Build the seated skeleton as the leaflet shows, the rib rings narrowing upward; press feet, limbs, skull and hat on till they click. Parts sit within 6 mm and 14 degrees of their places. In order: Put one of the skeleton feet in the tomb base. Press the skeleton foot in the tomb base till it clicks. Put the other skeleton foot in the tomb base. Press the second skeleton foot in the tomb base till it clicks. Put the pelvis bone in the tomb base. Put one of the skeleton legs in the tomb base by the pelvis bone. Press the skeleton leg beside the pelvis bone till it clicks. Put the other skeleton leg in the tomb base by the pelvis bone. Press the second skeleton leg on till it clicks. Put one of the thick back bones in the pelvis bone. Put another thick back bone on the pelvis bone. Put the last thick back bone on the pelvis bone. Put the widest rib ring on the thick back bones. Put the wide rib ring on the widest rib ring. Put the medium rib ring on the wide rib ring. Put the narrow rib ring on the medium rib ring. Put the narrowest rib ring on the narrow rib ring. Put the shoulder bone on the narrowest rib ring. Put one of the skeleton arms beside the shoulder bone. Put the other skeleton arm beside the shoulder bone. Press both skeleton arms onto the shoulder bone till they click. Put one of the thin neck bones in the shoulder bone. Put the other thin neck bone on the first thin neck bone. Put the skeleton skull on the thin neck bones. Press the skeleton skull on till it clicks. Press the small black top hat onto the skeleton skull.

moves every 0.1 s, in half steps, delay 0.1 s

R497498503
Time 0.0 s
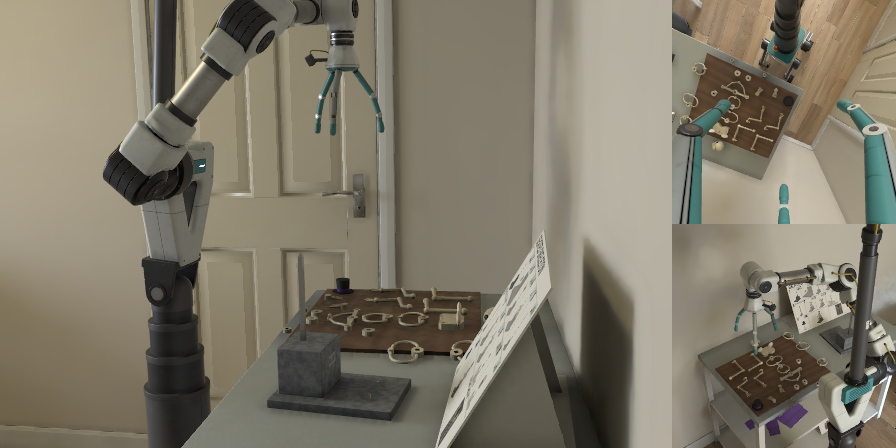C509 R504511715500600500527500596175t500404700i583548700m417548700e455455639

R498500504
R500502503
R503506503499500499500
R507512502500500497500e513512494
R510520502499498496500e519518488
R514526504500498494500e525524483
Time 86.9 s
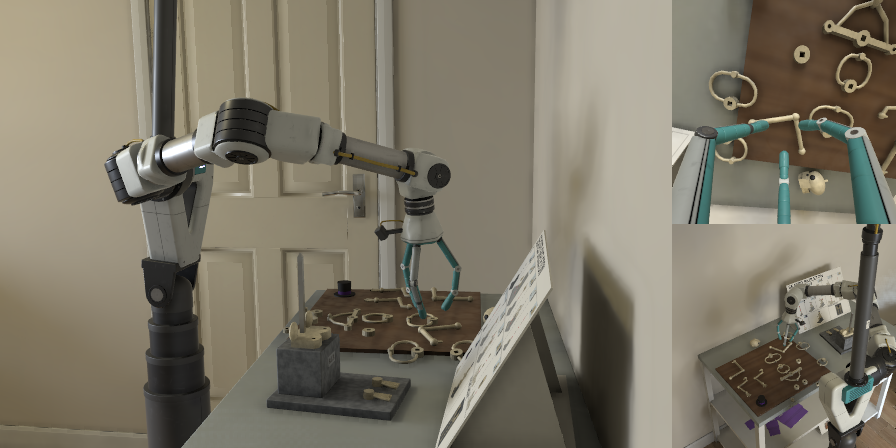C509 R546600623509599512546485588058t500464699i530517699m470518700e461506577

R534492596545534506500t500483500i515509500m485509500
R533492591546534507500t500484500i515509500m485509500
R531494593548532509500t500484500i515509500m485509500
R533494591546532510500t500488500i511506500m489506500
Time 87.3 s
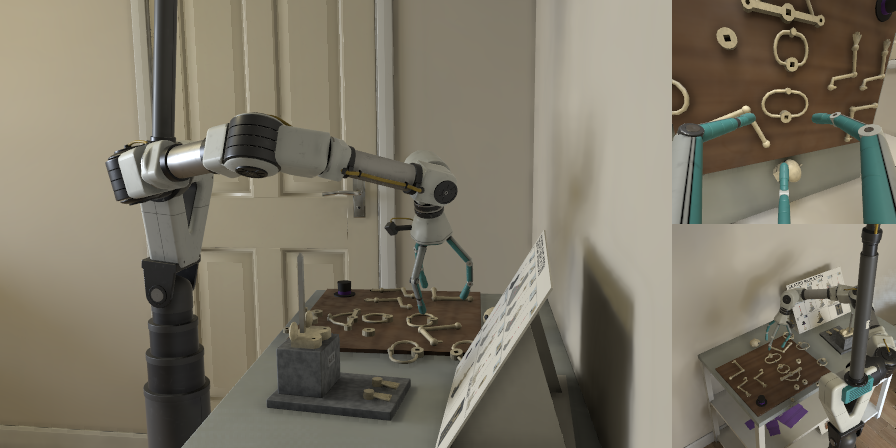C509 R553598641511593535563466570102t500442699i549529700m450529700e465513579

R531496593546530513500
R534496593546530516500t500498500
R534496596547528517500
R535498597547526520500
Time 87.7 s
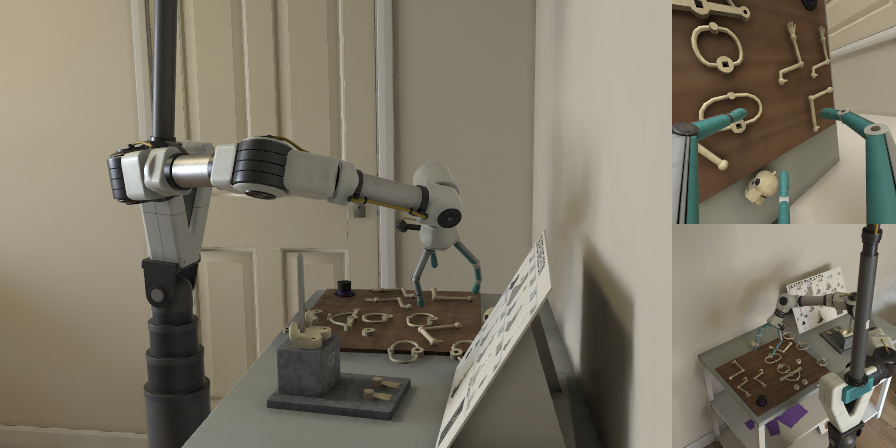C509 R559597658513581557577456546126t500430699i560534700m440535700e468524581

R532504600544524520500
R531512598541520520500
R520520583533516516500
R513522563522510510500
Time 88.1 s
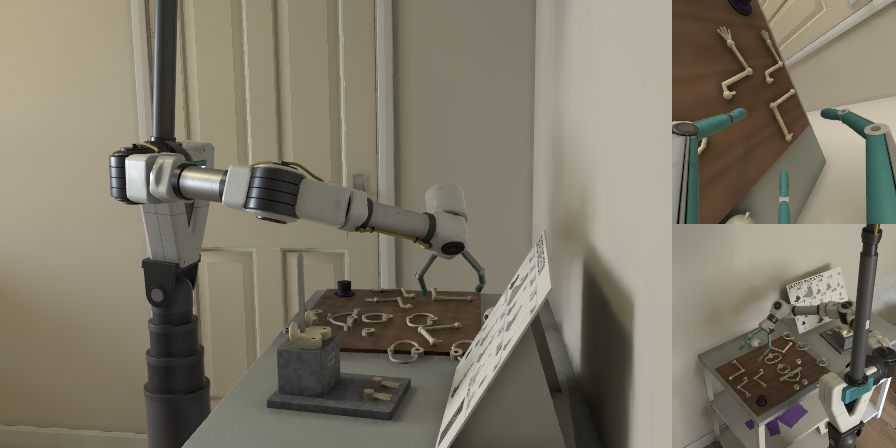C509 R565597676513565575588457522126t500430699i560535700m440535700e473536587

R506516537512506505500
hold
R500502506
hold
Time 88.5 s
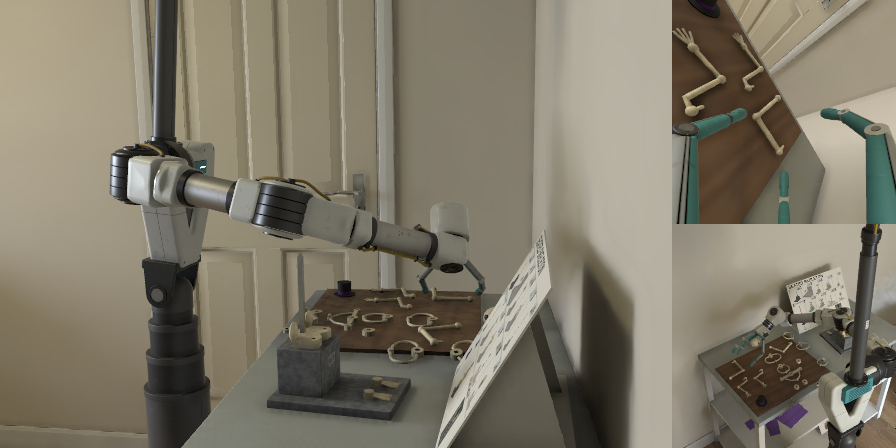C509 R567600685514558581591460513126t500430699i560535700m440535700e475543591

hold
hold
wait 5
R499508514
R501518528
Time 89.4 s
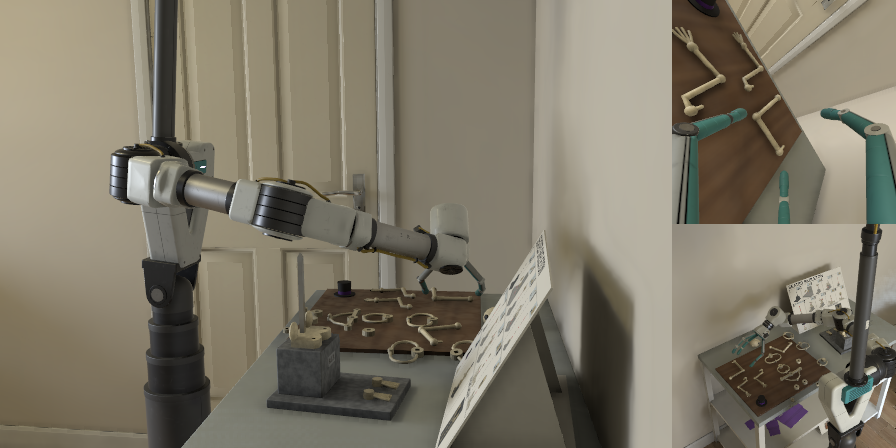C509 R567600685514557581591460513126t500430699i560535700m440535700e475543591

R503528540
R505528541
R503524537
R502520533
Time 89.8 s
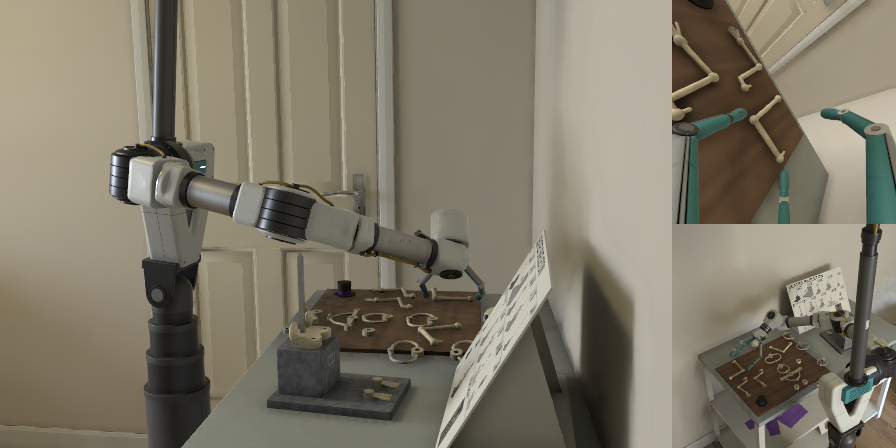C509 R568604690514558581591460513126t500430699i560535700m440535700e476546595

R502512520
hold
R498500504m499499499
R498500504
